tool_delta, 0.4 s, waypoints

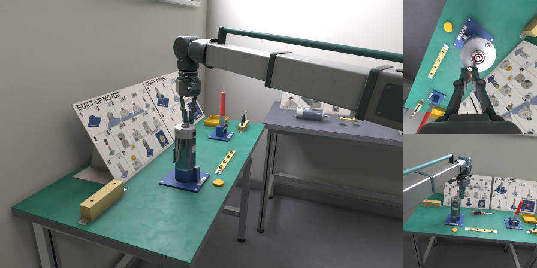R -38 288 915, 0 100 0, -96 0 -29, 8. Base. Camera 500, 1 35 94, 100 -2 0

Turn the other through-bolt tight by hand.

R506492500500500625499 B500500500
